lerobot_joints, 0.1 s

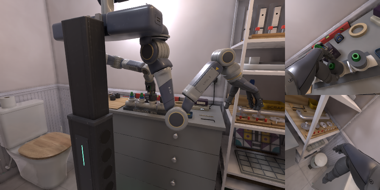R joints 103 29 -30 118 22 -105 1, 210 -566 188, 0 1 -100, 50 -87 -1, 96, tips 15 -12 123, 21 106 124, 4 106 125, -13 107 122, -28 104 102. L joints 1 80 -99 97 45 -98 114, 436 -38 125, 0 0 -100, -96 -30 0, 49, tips 15 -12 124, 24 -76 126, 7 -76 126, -10 -40 66, -21 -39 59. Torso joints 681. Base. Camera -524 -485 388, 85 47 -24, 48 -88 -1
{"right_j1.pos": 103.0, "right_j2.pos": 28.7, "right_j3.pos": -29.6, "right_j4.pos": 118.5, "right_j5.pos": 21.8, "right_j6.pos": -105.1, "right_j7.pos": 1.1, "right_grip.pos": 100, "right_thumb_x.pos": 15.0, "right_thumb_y.pos": -12.0, "right_thumb_z.pos": 123.1, "right_index_x.pos": 21.1, "right_index_y.pos": 105.6, "right_index_z.pos": 124.2, "right_middle_x.pos": 3.9, "right_middle_y.pos": 106.3, "right_middle_z.pos": 125.3, "right_ring_x.pos": -12.5, "right_ring_y.pos": 106.7, "right_ring_z.pos": 121.6, "right_little_x.pos": -28.1, "right_little_y.pos": 104.4, "right_little_z.pos": 102.2, "left_j1.pos": 1.5, "left_j2.pos": 79.7, "left_j3.pos": -99.4, "left_j4.pos": 96.6, "left_j5.pos": 44.6, "left_j6.pos": -97.7, "left_j7.pos": 114.1, "left_grip.pos": 51, "left_thumb_x.pos": 14.9, "left_thumb_y.pos": -12.3, "left_thumb_z.pos": 124.5, "left_index_x.pos": 23.9, "left_index_y.pos": -75.9, "left_index_z.pos": 125.7, "left_middle_x.pos": 6.5, "left_middle_y.pos": -75.8, "left_middle_z.pos": 125.6, "left_ring_x.pos": -10.0, "left_ring_y.pos": -40.1, "left_ring_z.pos": 65.8, "left_little_x.pos": -21.2, "left_little_y.pos": -38.7, "left_little_z.pos": 59.2, "t1.pos": 680.8, "forward.pos": 0.0, "left.pos": 0.0, "turn_left.pos": 0.0}

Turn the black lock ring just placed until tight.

{"right_j1.pos": 103.1, "right_j2.pos": 28.6, "right_j3.pos": -29.6, "right_j4.pos": 118.5, "right_j5.pos": 21.8, "right_j6.pos": -105.0, "right_j7.pos": 1.0, "right_grip.pos": 100, "right_thumb_x.pos": 14.9, "right_thumb_y.pos": -12.0, "right_thumb_z.pos": 123.1, "right_index_x.pos": 21.1, "right_index_y.pos": 105.6, "right_index_z.pos": 124.3, "right_middle_x.pos": 3.9, "right_middle_y.pos": 106.3, "right_middle_z.pos": 125.3, "right_ring_x.pos": -12.6, "right_ring_y.pos": 106.7, "right_ring_z.pos": 121.6, "right_little_x.pos": -28.2, "right_little_y.pos": 104.3, "right_little_z.pos": 102.2, "left_j1.pos": 6.2, "left_j2.pos": 81.4, "left_j3.pos": -102.1, "left_j4.pos": 101.3, "left_j5.pos": 42.7, "left_j6.pos": -88.7, "left_j7.pos": 104.9, "left_grip.pos": 33, "left_thumb_x.pos": 15.9, "left_thumb_y.pos": -25.3, "left_thumb_z.pos": 123.5, "left_index_x.pos": 22.9, "left_index_y.pos": -70.9, "left_index_z.pos": 124.7, "left_middle_x.pos": 6.5, "left_middle_y.pos": -70.8, "left_middle_z.pos": 124.6, "left_ring_x.pos": -10.0, "left_ring_y.pos": -40.1, "left_ring_z.pos": 62.8, "left_little_x.pos": -21.2, "left_little_y.pos": -38.7, "left_little_z.pos": 57.2, "t1.pos": 681.2, "forward.pos": 0.1, "left.pos": 0.0, "turn_left.pos": 0.0}
